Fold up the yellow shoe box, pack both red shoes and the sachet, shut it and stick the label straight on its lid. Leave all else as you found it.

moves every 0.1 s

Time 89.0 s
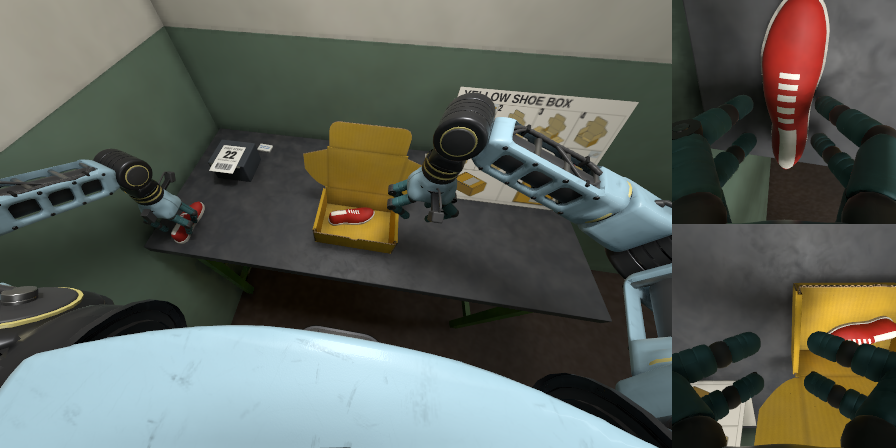C560 R543606317500600500401500516030t519477609i519524609m481524609r481476609e606565275 L387639329490599501599510493046t519531631i519468631m481468631r481532631e375550262

Lt500495500i500505500r500495500
Lt500495500i500505500m500505500r500495500
Lt499500500i500505500m500504500r500495500
Lt500501500i500505500m500504500r500495500
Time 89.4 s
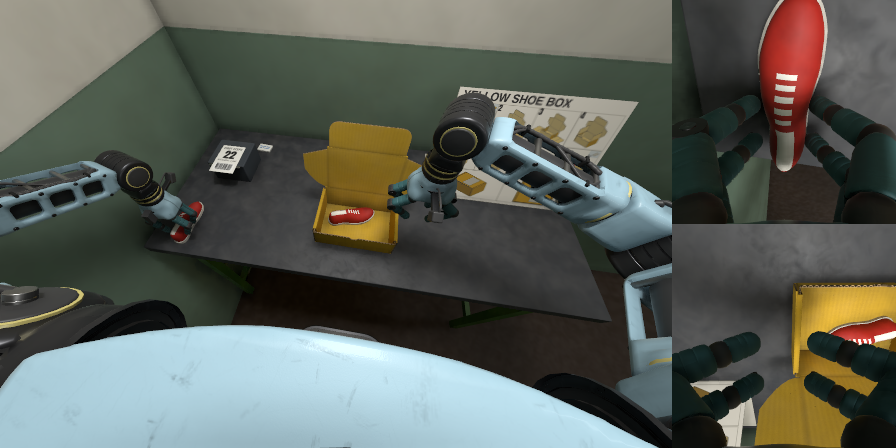C560 R543606317500600500401500516030t519477609i519524609m481524609r481476609e606565275 L387640329490599501599510493038t519527631i519473631m481473631r481527631e375551262

Li500505500m500504500r500495500
Li500505500m500504500r500498500
Li500501500m500504500r500501500
Li500499500m500504500r500501500
Lm500504501
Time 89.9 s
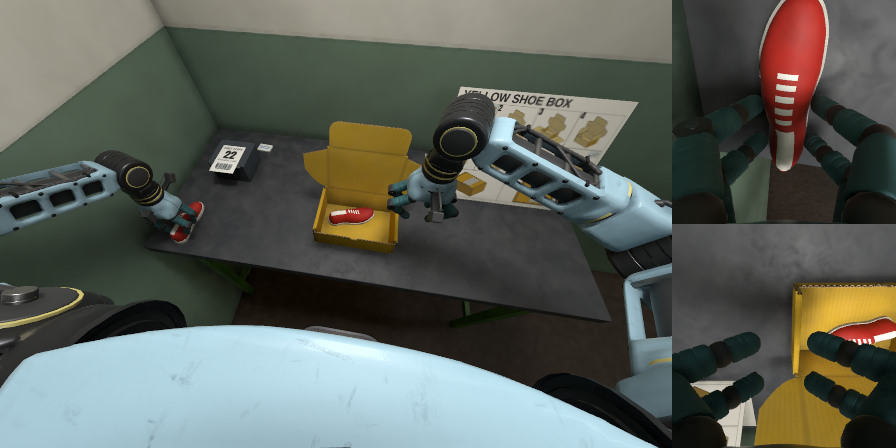C560 R543606317500600500401500516030t519477609i519524609m481524609r481476609e606565275 L387640329490599501599510493037t519529631i519476631m481479631r481526631e375551262

Lm500504501
Lt500499500i500502500m500501500r500498500
Lt500491498i500514496m500512495r500486496
Lt500483495i500526490m500524489r500474490
R502500499 L501499499t500478493i500532485m500531484r500467485
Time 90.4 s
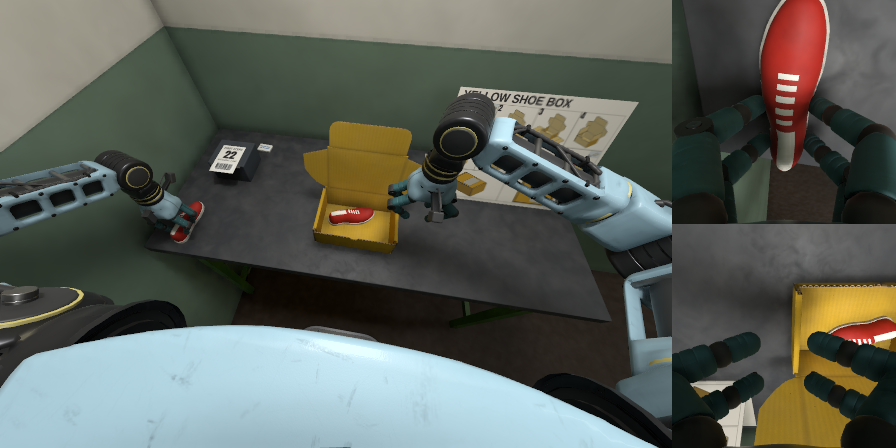C560 R543606317500600500401500516030t519477609i519524609m481524609r481476609e606565275 L387640329490599501599510493030t519525630i519479631m481481630r481523631e376551262

R506500498 L502495499t500480493
R512500497 L502490499r500469486
R521499495 L503479499t500482494
R527499494 L504470498
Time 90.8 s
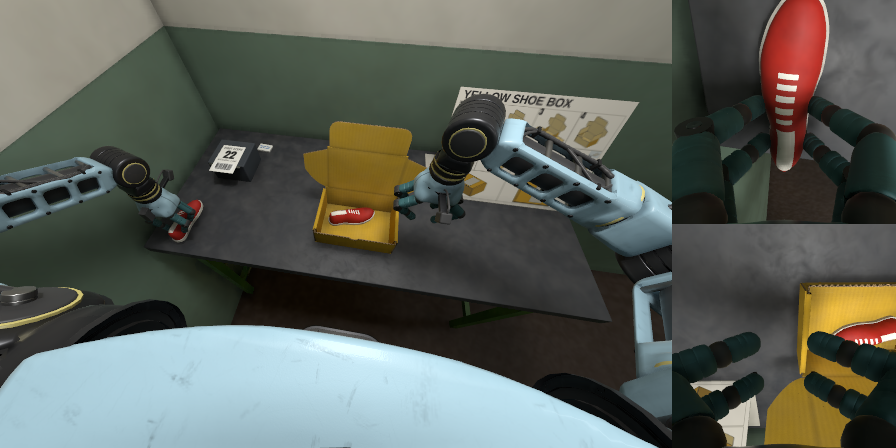C560 R548606316500600500401500516030t519477609i519524609m481524609r481476609e608565272 L388636329490599501599510493029t519525630i519479631m481482630r481523631e375549261

R528499494 L505467498
R523499495 L505468498500502500500
R514499497 L510467500499507500500
L516467500498514500500
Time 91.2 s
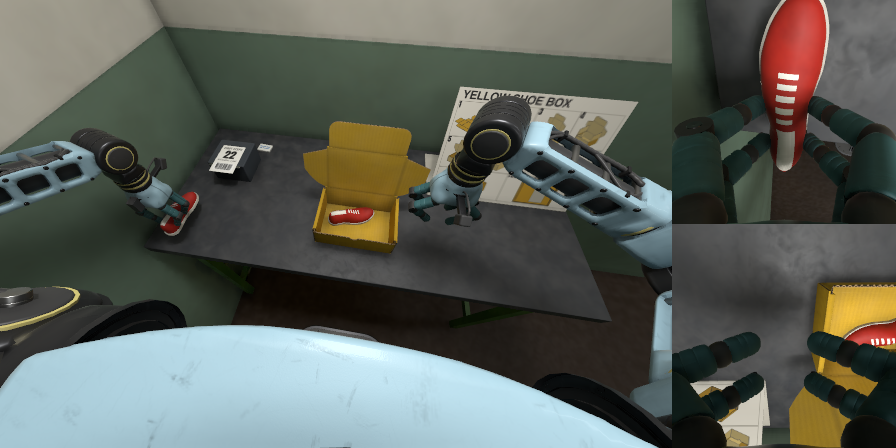C560 R554605315500600500401500516030t519477609i519524609m481524609r481476609e612564267 L390625329490599501599510489029t519525630i519479631m481482630r481523631e375546259

R503500499 L525472501497525500500
L532481500495535499500
L538488501495541499500
L540492501494544499500
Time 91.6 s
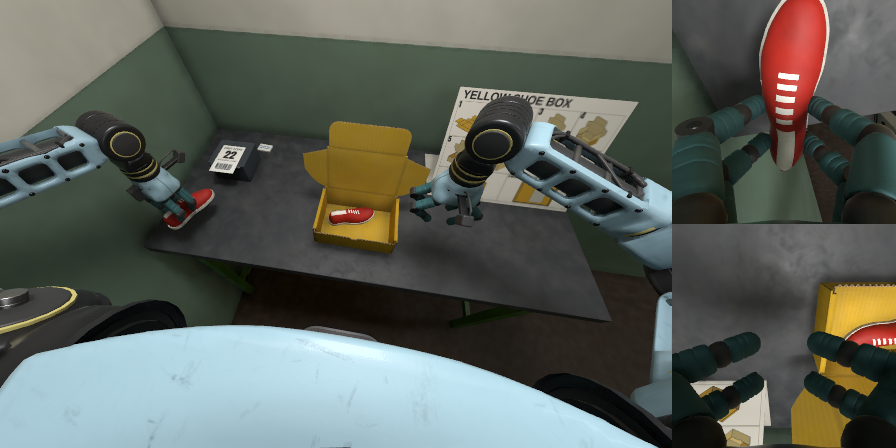C560 R555606315500600500401500516030t519477609i519524609m481524609r481476609e613564267 L400619330490600500588508452029t519525630i519479631m481482630r481523631e375547260

L541494501495546498500
L541495501495547498500
L542495501495547498500
L542495501495546498500
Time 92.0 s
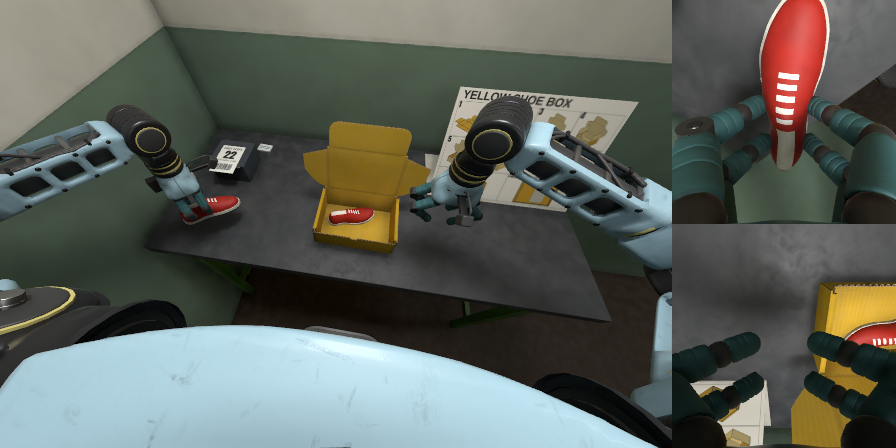C560 R554606315500600500401500516030t519477609i519524609m481524609r481476609e613564267 L413618330492600499552503414029t519525630i519479631m481482630r481523631e377552266

L542495501495546498500
L541495501496546498500
L541495501496547498500
L541495501496547497500e515518525
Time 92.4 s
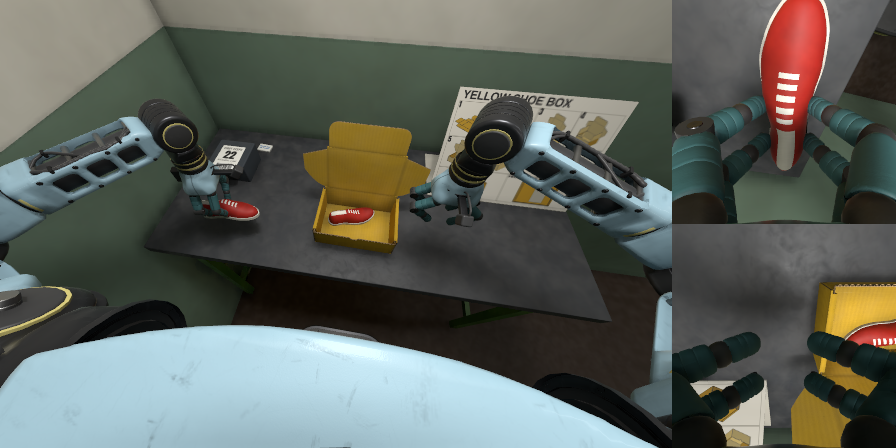C560 R554606315500600500401500516030t519477609i519524609m481524609r481476609e613564267 L427616331493600498501498400029t519525630i519479630m481482630r481523631e380560273

L541495501496547497500e517517526
L541496501496546497500e519515527
L542495501496546497500
L542495501496546497500
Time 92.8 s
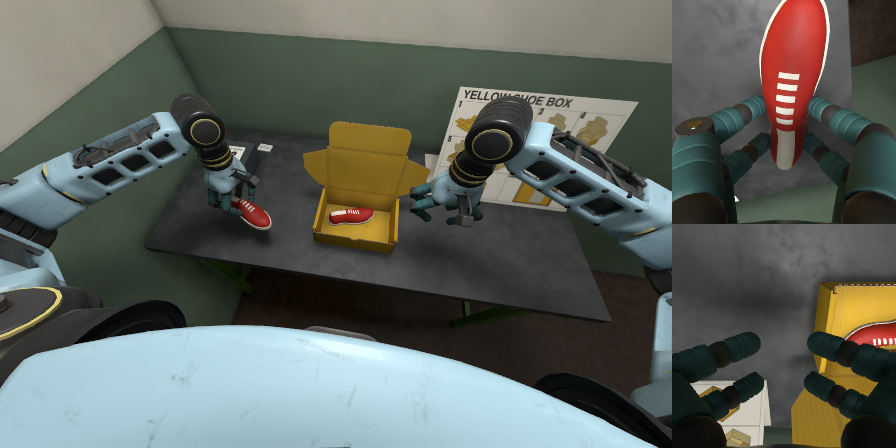C560 R554606315500600500401500516030t519477609i519524609m481524609r481476609e613564267 L440615332494600496451494413029t519525630i519479630m481482630r481523631e385565281

L541495501497547496500
L541495501497547496500
L541495501497546496500
L541495501497546496500
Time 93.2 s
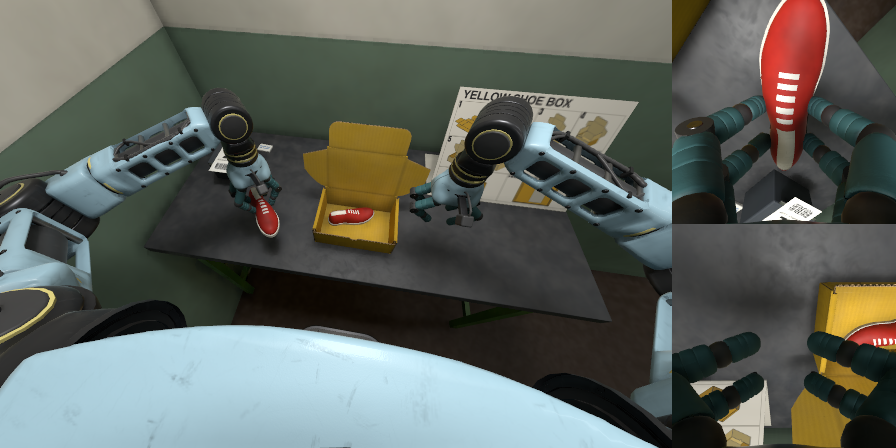C560 R554606315500600500401500516030t519477609i519524609m481524609r481476609e613564267 L453614332496600495413494450029t519525630i519479630m481482630r481523631e393569290

L541495501497546496500
L541495501498547496500
L541495501498547496500e529501523
L541495501498547495500e528493523
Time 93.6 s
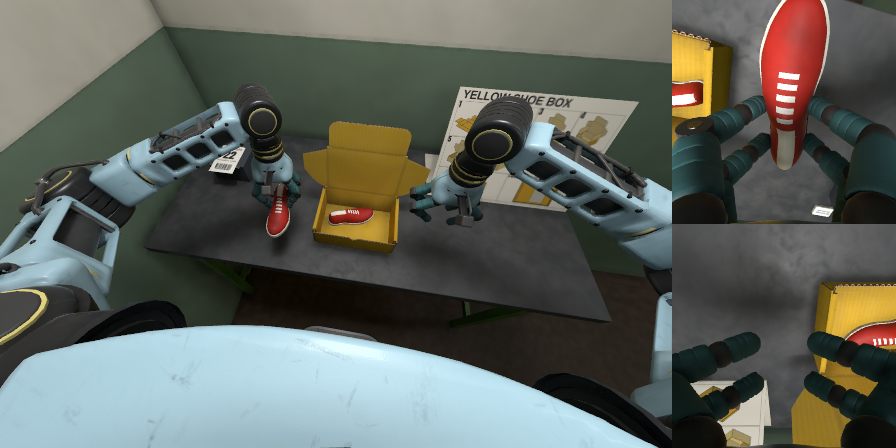C560 R554606315500600500401500516030t519477609i519524609m481524609r481476609e613564267 L467612333497600493400497501029t519525630i519479630m481482630r481523631e402571297

L541495501498546495500e529490523
L541495501498546495500
L541495501499547495500
L540495501499547495500m500528486r500469485
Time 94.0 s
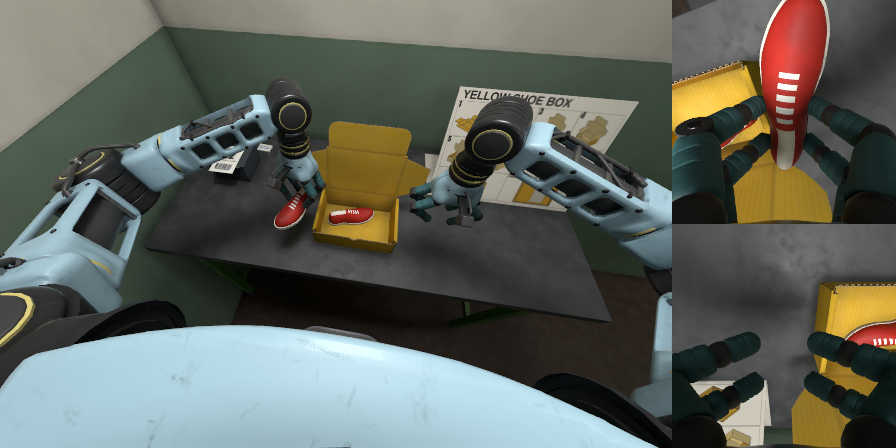C560 R554606315500600500401500516030t519477609i519524609m481524609r481476609e613564267 L480611334498600492414503551029t519525630i519480630m481482630r481523631e412569304

L540495501499547494500
L540495500499546494500
L541495500499546494500
L541495500500545495500
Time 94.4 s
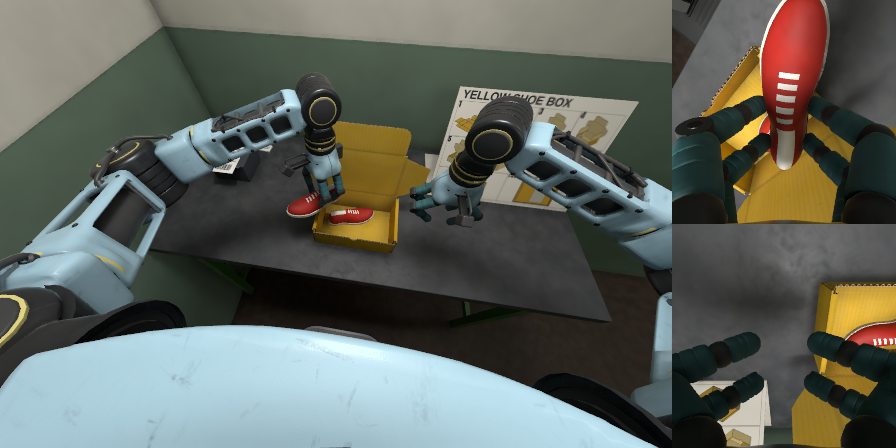C560 R554606315500600500401500516030t519477609i519524609m481524609r481476609e612564267 L493610334500600490452509587028t519525630i519480630m481482630r481522630e423568309

L544498498500541495500
L547502494500535496500
L552509488500524497500
L553514482500514497500
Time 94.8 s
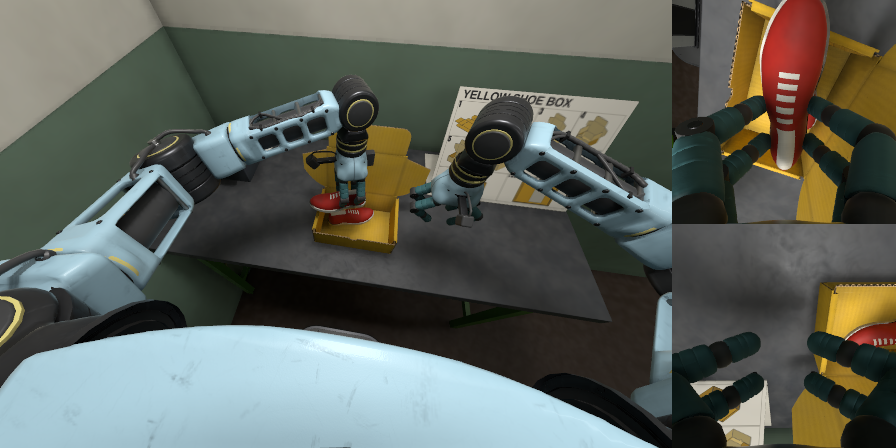C560 R554606315500600500401500516030t519477609i519524609m481524609r481476609e612564267 L509611332500599489487511599028t519525630i519480630m481482630r481522630e436567312

L546516481
L535514483
L520509489501500499500
L509504494
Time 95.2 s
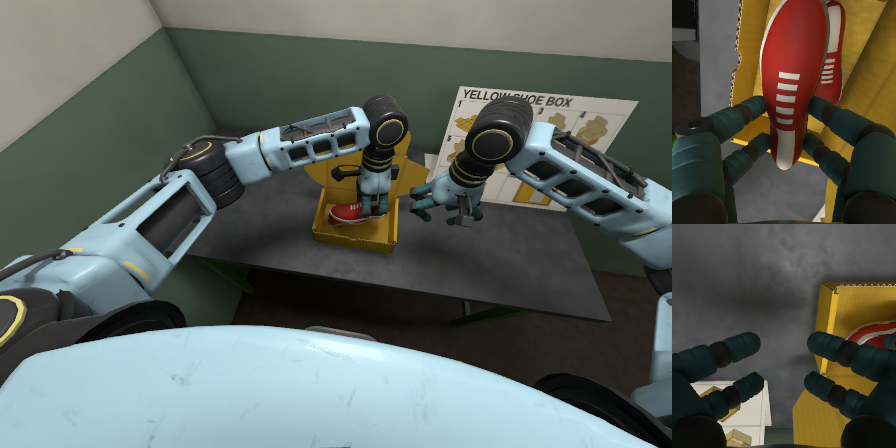C560 R554606315500600500401500516030t519477609i519524609m481524609r481476609e612564267 L520616328501599489491511599028t519524630i519480630m481482630r481522630e446570311

hold
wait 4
R498499499
hold
hold
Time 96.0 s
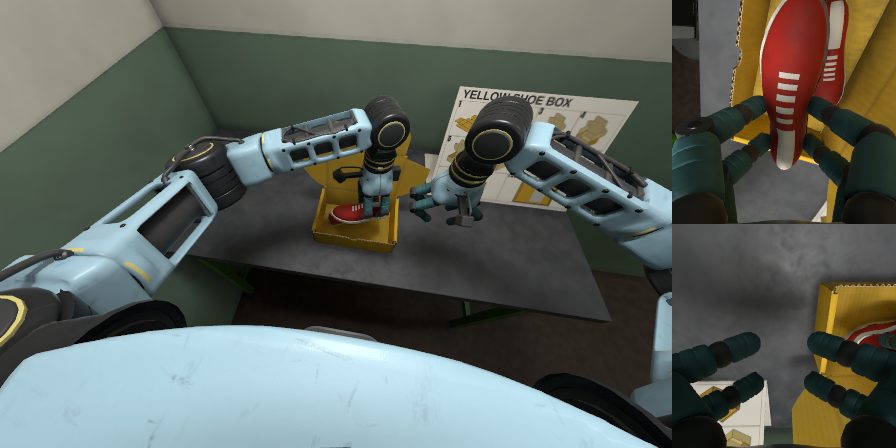C560 R554606315500600500401500516030t519477609i519524609m481524609r481476609e612564267 L521616327501599490491510599028t519524630i519480630m481482630r481522630e447570311

hold
R504493501 L499507499500501500500
R510486502 L500515499
R519474505 L502528498e503508497
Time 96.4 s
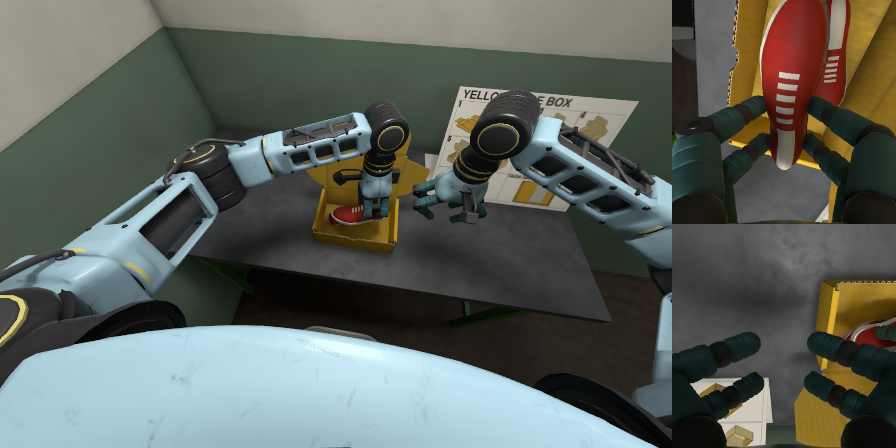C560 R556603315500600500401500516030t519477609i519524609m481524609r481476609e613563267 L521619327501599489491511599028t519524630i519480630m481482630r481522630e447571311

R528463507 L503538496
R534455508e511473491 L504543495
R538450509e511469490 L505541494
R538450509e509465492 L504534496
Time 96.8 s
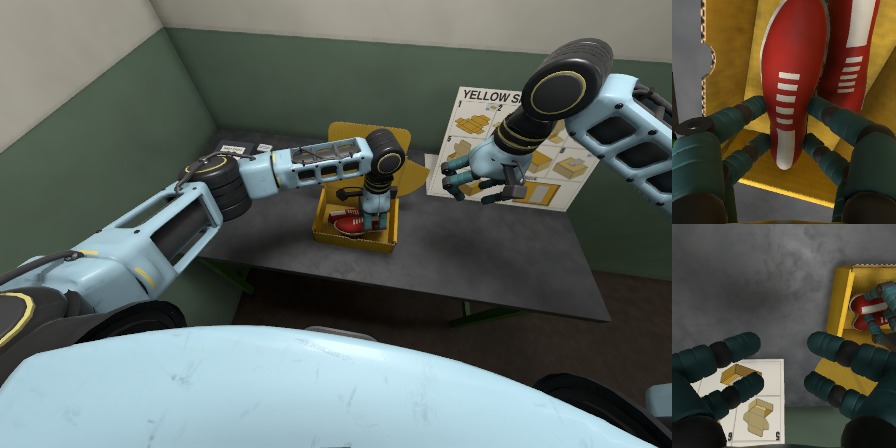C560 R567589318500600500401500516030t519477609i519524609m481524609r481476609e616556264 L523633326501599489492511599028t519524630i519480630m481482630r481522630e449575309

R537452509e506467491 L502527496
R530460507e504473494 L501518498
R521470505e502481496 L500511498t500487496i500523490m500521491r500476490
R512482502 Lt500495499i500508498m500508498r500491498
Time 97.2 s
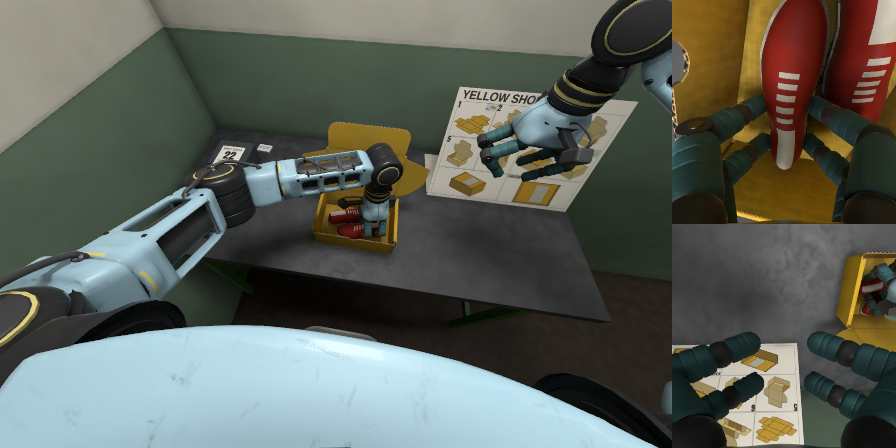C560 R577577321499600500401499516030t519477609i519524609m481524609r481476609e618547261 L523639326501599489492511599029t519525630i519479631m481482630r481522630e450578308

Lt500501500i500499500m500499500r500501500
Lt500503500i500497500m500497500r500503500
hold
hold
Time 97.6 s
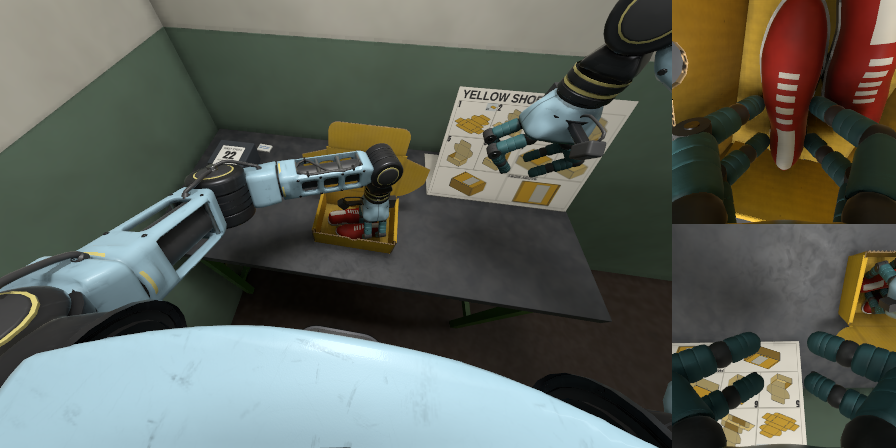C560 R578575321500600500401500516030t519477609i519524609m481524609r481476609e618546261 L523639326501599490492510599034t519528630i519477631m481479630r481525631e450578308

hold
L499499499
L499497499
L499492500
L499485501
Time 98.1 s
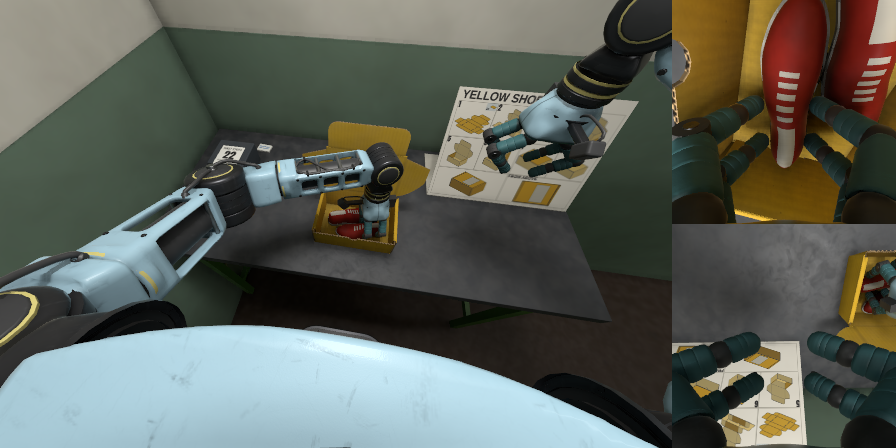C560 R578575321500600500401500516030t519477609i519524609m481524609r481476609e618546261 L523638326501599490492510599035t519528630i519476631m481479630r481526631e450578308

L499473502t500499500i500497500m500495500r500501500
L499464503m500494500
L498462502t500499501
L496464502500498501500t500500501i500498500r500501500
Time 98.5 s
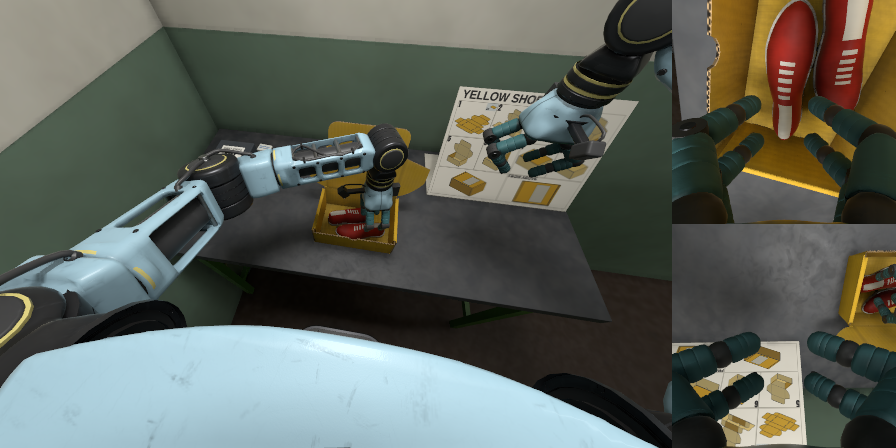C560 R578575321500600500401500516030t519477609i519524609m481524609r481476609e618546261 L523627327501599490491510599037t519527630i519474631m481474630r481526631e449574309

L486463502500492502500m500498501
L474458504500484502500
L458457506501473503500
L444458508501464503500e451481505
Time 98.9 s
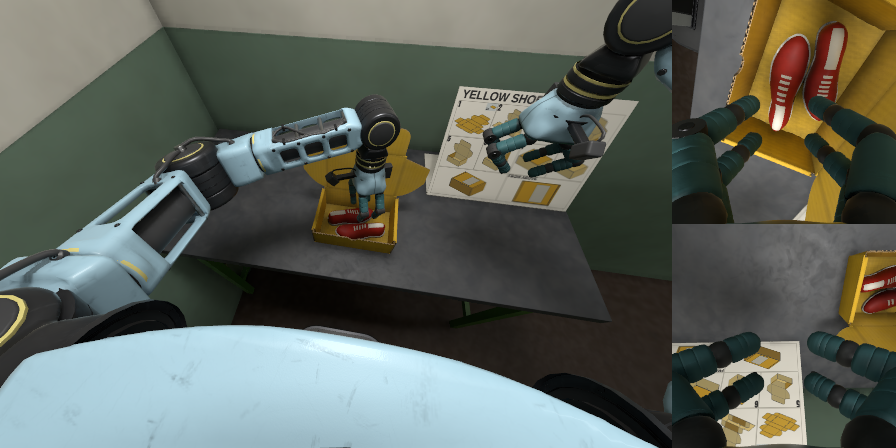C560 R578575321500600500401500516030t519477609i519524609m481524609r481476609e618546261 L514614329501600491472509596038t519527631i519473631m481472631r481527631e443570311

L434460509501458504500e442476502
L430462509501455504500e438468498
L428462509500453504500e439469492
L428463509500453504500e443472487
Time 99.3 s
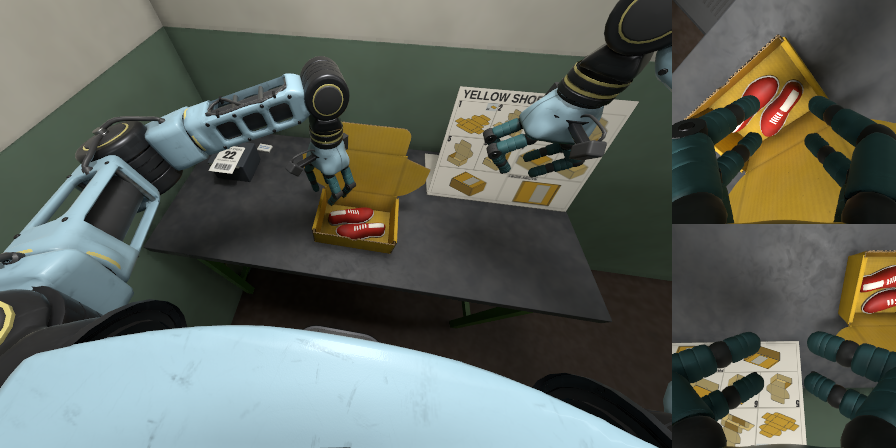C560 R578575321500600500401500516030t519477609i519524609m481524609r481476609e618546261 L493601332501600494429506570038t519527631i519473631m481472631r481527631e423562311

L428463509500452504500e445471482
L428463509500453504500e448472478
L429463510500452504500
L432465513501453503500
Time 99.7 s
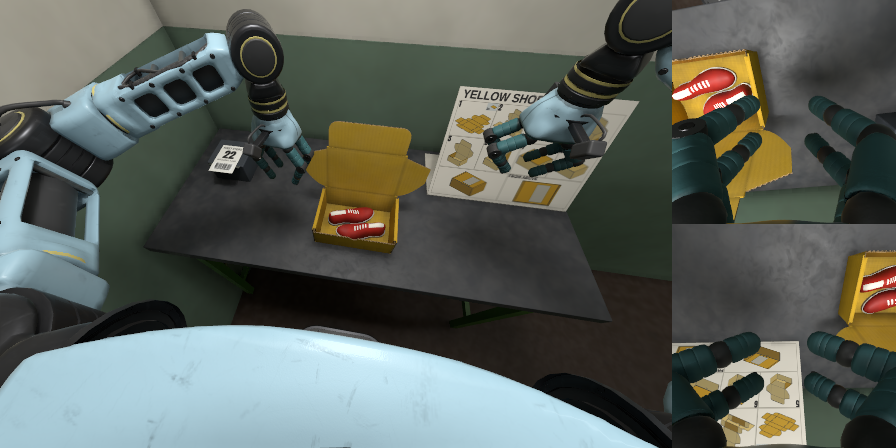C560 R578575321500600500401500516030t519477609i519524609m481524609r481476609e618545261 L470589335501600495403502525038t519527631i519473631m481472631r481527631e405552304

L442472523501455503500
L455481535501459503500
L472492549500467502500
L486501558500477502500
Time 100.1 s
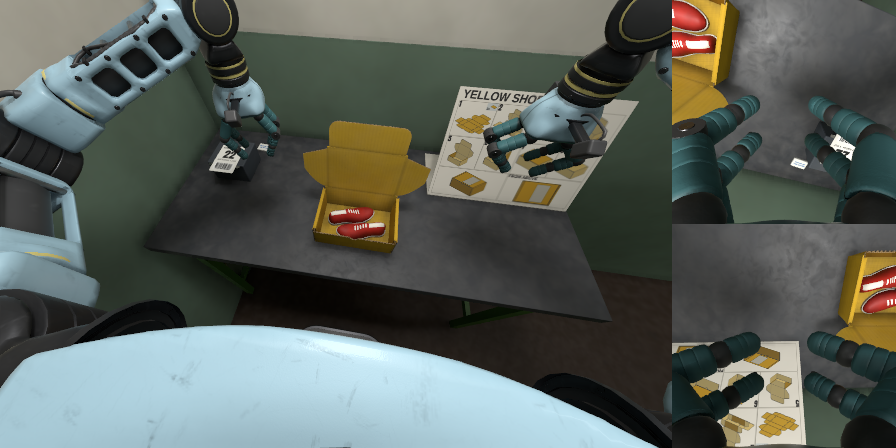C560 R578575321500600500401500516030t519477609i519524609m481524609r481476609e618545261 L456583348501600496402500481038t519527631i519473631m481472631r481527631e400549300

L494505553501487501500
L498506541
L499504524
hold
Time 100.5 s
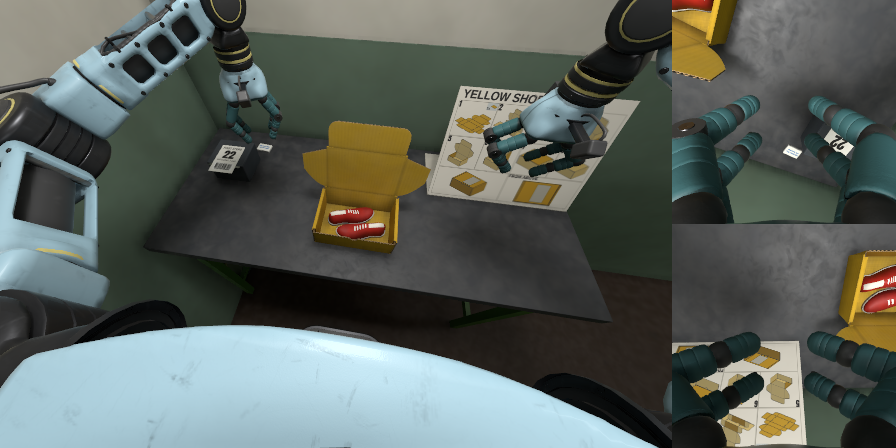C560 R578575321500600500401500516030t519477609i519524609m481524609r481476609e618545261 L455585360501600496403500474038t519527631i519473631m481472631r481527631e407549305

hold
L500500501
hold
hold
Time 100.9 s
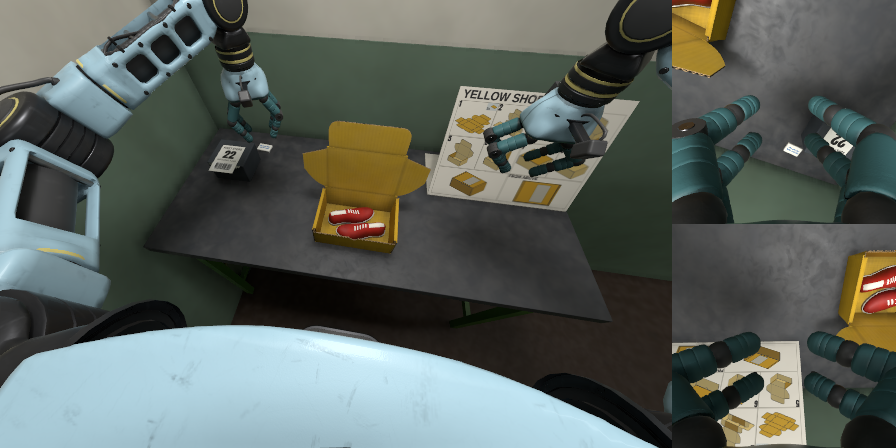C560 R578575321500600500401500516030t519477609i519524609m481524609r481476609e618545261 L455585361500600497403499474038t519527631i519473631m481472631r481527631e408549306

B503502500
B511506500
B523512500
B534518499
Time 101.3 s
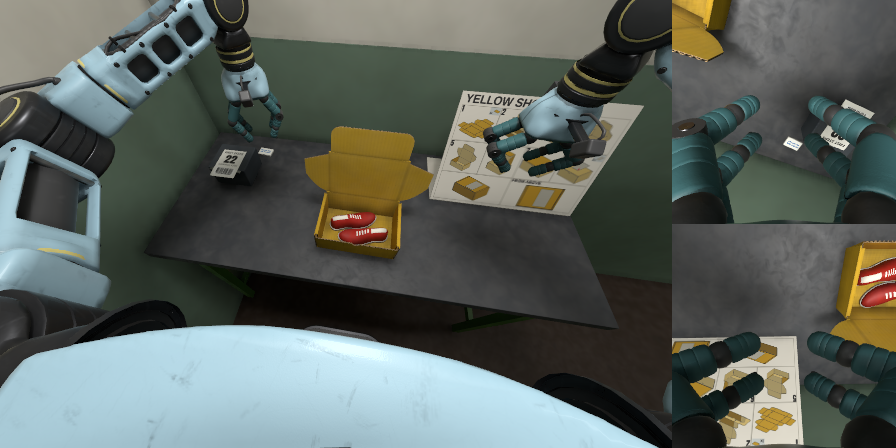C560 R578575322500600501401500516030t519477609i519524609m481524609r481476609e618546261 L455585362500600497403499474038t519527631i519473631m481472631r481527631e408549306

B542523499
B546526499
B546526499
B543524499
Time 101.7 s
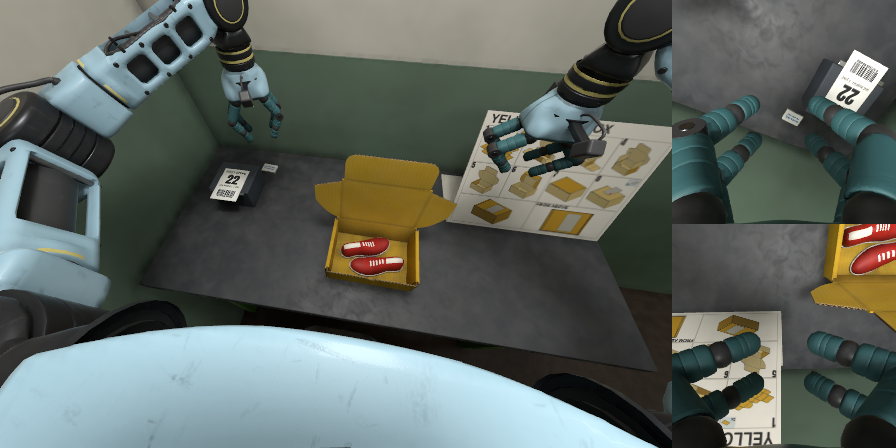C560 R578575321500600500401500516030t519477609i519524609m481524609r481476609e619545258 L456586361501600496403500474038t519527631i519473631m481472631r481527631e409549302

B536520500
B527515500
B515508500
hold
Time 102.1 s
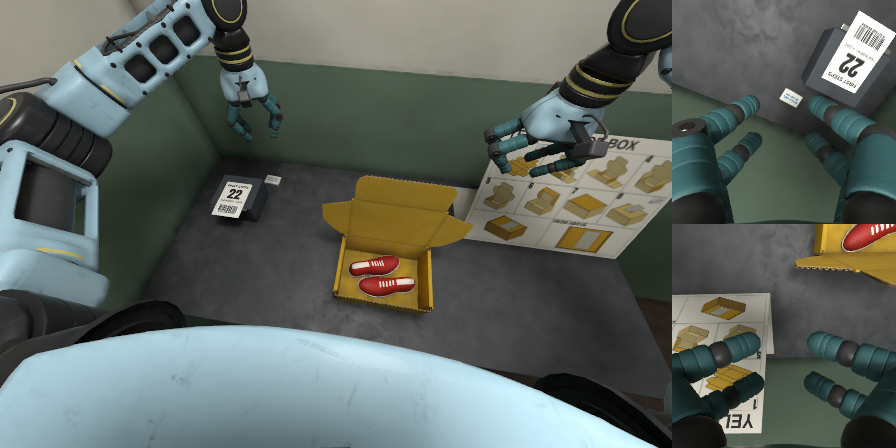C560 R578575320500600500401500516030t519477609i519524609m481524609r481476609e619545259 L456586360501600496403500474038t519527631i519473631m481472631r481527631e408549303

hold
hold
hold
hold
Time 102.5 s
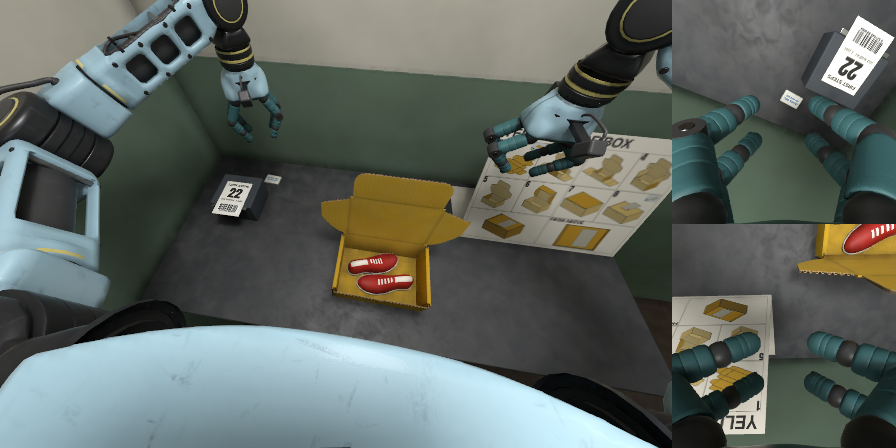C560 R578575321500600500401500516030t519477609i519524609m481524609r481476609e618545261 L455585361500600497403499474038t519527631i519473631m481472631r481527631e408549306

hold
hold
hold
hold
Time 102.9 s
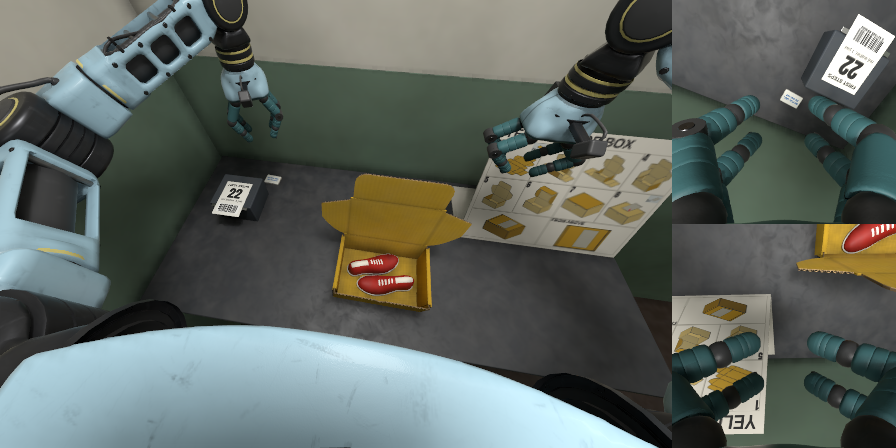C560 R578575321500600500401500516030t519477609i519524609m481524609r481476609e618545261 L455585361500600497403500474038t519527631i519473631m481472631r481527631e408549306

hold
hold
L498505502500495500500t500504500i500496500m500497499r500504500
L497511504500488500500
